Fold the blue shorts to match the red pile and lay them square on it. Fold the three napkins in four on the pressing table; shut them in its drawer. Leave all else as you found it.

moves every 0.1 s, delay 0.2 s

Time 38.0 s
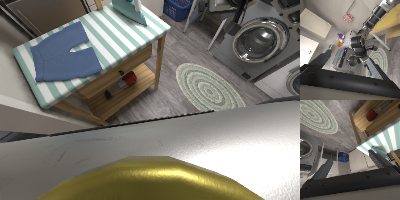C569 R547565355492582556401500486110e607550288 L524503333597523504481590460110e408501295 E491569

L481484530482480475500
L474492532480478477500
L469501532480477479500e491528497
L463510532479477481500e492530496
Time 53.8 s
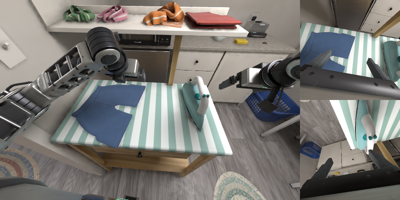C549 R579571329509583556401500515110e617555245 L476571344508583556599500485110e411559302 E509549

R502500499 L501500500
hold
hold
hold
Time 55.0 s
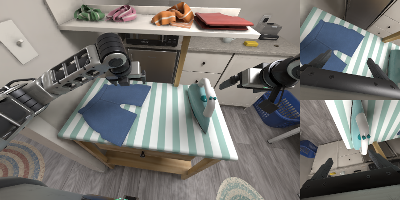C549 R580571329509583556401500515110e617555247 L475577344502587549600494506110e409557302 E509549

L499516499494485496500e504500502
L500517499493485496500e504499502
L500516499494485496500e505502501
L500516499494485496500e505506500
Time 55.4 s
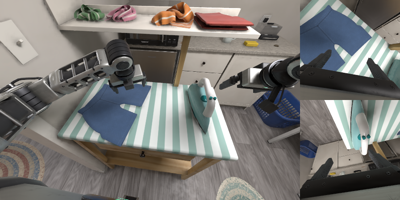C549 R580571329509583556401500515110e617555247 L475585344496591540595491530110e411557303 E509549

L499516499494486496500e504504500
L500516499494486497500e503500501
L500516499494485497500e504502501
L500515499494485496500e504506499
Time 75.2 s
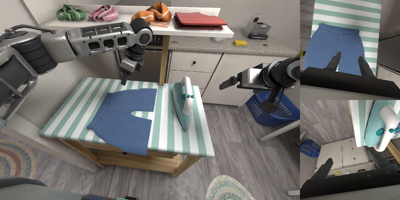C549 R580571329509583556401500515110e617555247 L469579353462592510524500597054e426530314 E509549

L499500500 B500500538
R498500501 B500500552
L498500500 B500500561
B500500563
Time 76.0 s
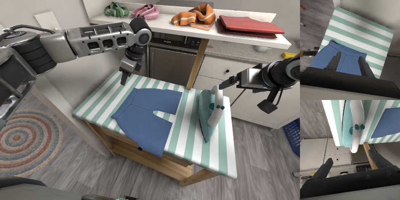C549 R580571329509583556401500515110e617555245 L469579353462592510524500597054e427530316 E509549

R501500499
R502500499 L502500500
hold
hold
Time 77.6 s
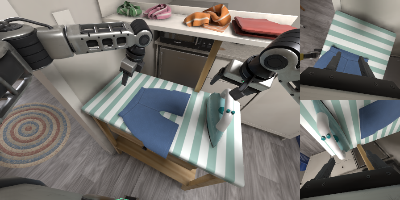C549 R569572330511588546415485550096e609559261 L470580354465593513534500594054e425526314 E509549

R486502502498514507496e495493512 L502504503499504500500
R486502502498514508500e494494512 L502504503500504499500
R486502502497514508497e494494511 L503504503500504499500
R487502502497514508500e495493510 L503505503500504499500
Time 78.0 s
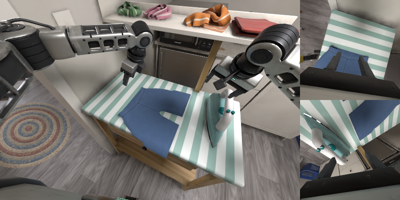C549 R562572331510591541429478567089e606556267 L472582355466593514540500592054e426526315 E509549

R487502502497513508497e495492510 L503506503500504499500
R487502502498513507500e496493509 L503506504499504500500
R487502503498514507497e495493509 L503505504500504500500
R487503502497514508500e495493508 L503505504500504499500
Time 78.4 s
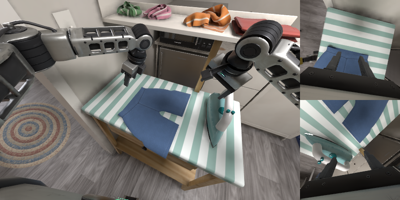C549 R557573332507594535448474581083e604553271 L473584356469594516545500589054e426527315 E509549

R488503502497514508496e496493507 L503506504500504499500
R488503502498513507500e498491506 L504506505500504499500
R488504502497513507497e497493506 L504507505499504499500
R488503503497514508500e494499506 L504507505499504499500
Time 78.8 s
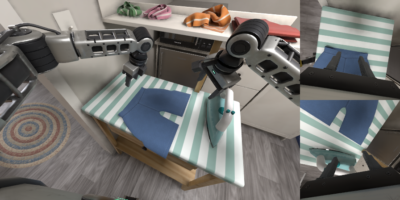C549 R551575333503595530470472591076e602550275 L474587358470594518551500586054e427528315 E509549

R488503503498514508497e493504505 L504507504500504500497
R488504502498514507500 L504507505500504500500
R489504502497514507496 L503507505500504499500
R489504502497514508500 L503508505500504499500
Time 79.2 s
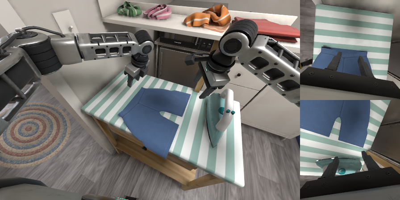C549 R546576334498596526493474596070e600549277 L476590360472594518556500583051e429530315 E509549

R489506503497513508497 L504508506500504499500
R490511505496513506500 L505510506
R490518507495514504496 L504513507500501500500
R490529511494514504500 L504516509
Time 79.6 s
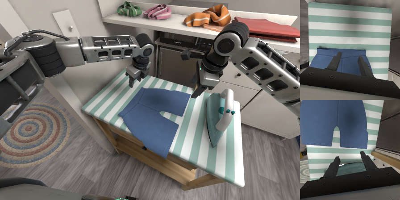C549 R541579336492597522517479596063e597552279 L478593363475595520561500579051e430532315 E509549

R491538516494514504496 L505518510
R494543520494514503500 L506520511
R496543522494514503497 L506520513
R498539523494514504500 L505519513
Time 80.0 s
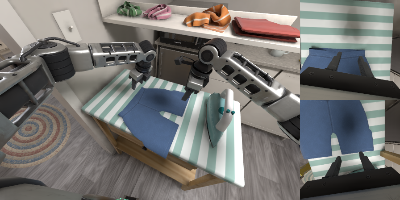C549 R537593341490598515538490592055e590557281 L480601367474595520561500579051e435535316 E509549

R501532525495513503500 L506516513
R506524528497508502500 L507513513
R511517532 L507510514
R515512534 L507509514
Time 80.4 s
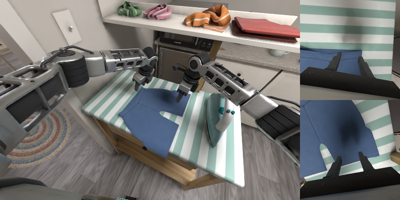C549 R536609352488599508556500583052e580561285 L483608373474595520561500579051e443540315 E509549

R517508534501500500500 L507507513
R515504528 L505504510
R512501520 L503503507
R507499511
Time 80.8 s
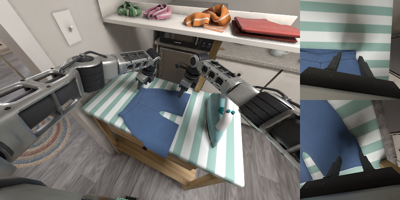C549 R543614366487599507557501582052e569556291 L485612379475595519561500579051e454543313 E509549

L501500501
hold
R500500501
hold
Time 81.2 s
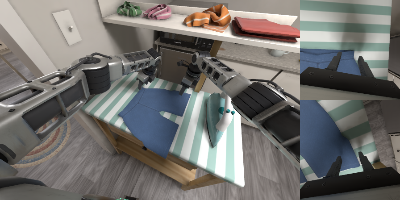C549 R545614370487599508557501582052e563551294 L486612380475595520561500579051e458544313 E509549

hold
R500501500 L500502500
R500503500 L500505500
R500506500 L500508500
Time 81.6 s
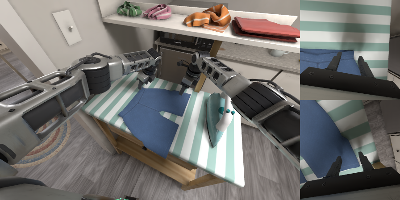C549 R545614370487599508557500582052e563551295 L486612380475595520561500579051e458544313 E509549

R500507500500500499500 L501509500
R500508500 L501510499
R501508500 L501510499
R500506500 L500508500
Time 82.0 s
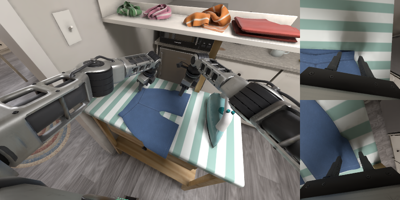C549 R545617370488599508557500582052e561551295 L486616380475595520561500579051e460545312 E509549

R500504500 L501505500
L501503500
hold
R500500500
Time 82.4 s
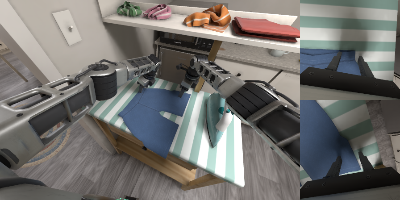C549 R545619370488599508557500582052e560551295 L487619380475595520561500579051e463547310 E509549

hold
hold
R500502500 L500502500
hold
L500502500
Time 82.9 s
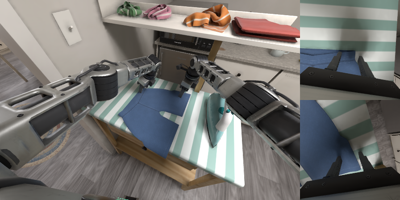C549 R545619370488599508557500582052e560552295 L486619380474595520561500579051e464547310 E509549

R500502501 L499503500
R500503501
R499504500501500500492 L499503501500500500493
hold
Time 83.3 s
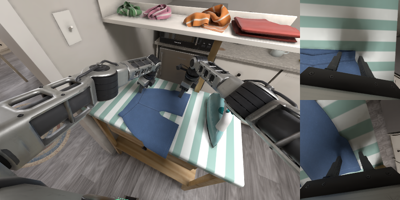C549 R545620370488599508557500582052e558551295 L486619380474595520561500579051e464547310 E509549

hold
L500504501
R501504501500500500490 L500504501500500500490
R501505501500500500490 L500503501500500500490
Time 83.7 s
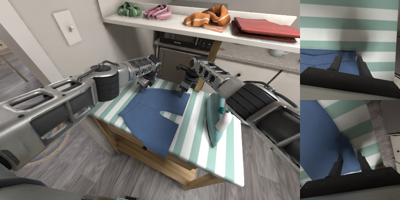C549 R545620370488599509557499582044e560552295 L486619380474595520561500579044e465548310 E509549

R501504501500500499494 L501503501500500499494
L500504501
R501505500
L500503501
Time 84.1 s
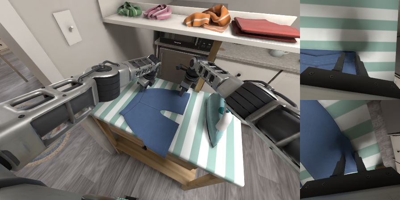C549 R545620370488599509557500582029e559551295 L486619380474595520561500579029e465548310 E509549

R501505500500501500490 L500503501500500500490
R501505501500501500490 L500503501500500500490
R502505501500500500494 L500503501500500500494
hold
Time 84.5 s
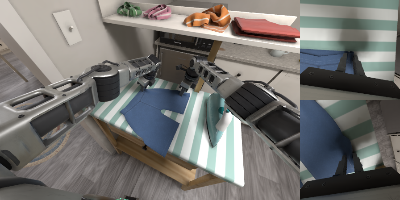C549 R545620370488599509557500582019e559552295 L486619380474595520561500579019e465548310 E509549

R502504500
hold
R502505500500500499494 L500503501500500500493
hold
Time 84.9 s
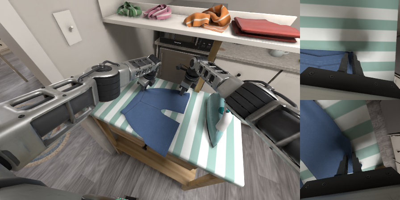C549 R545620370487599509557500582014e559551295 L486619380474595520561500579014e465548310 E509549

R502504500
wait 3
L499503500
hold
hold
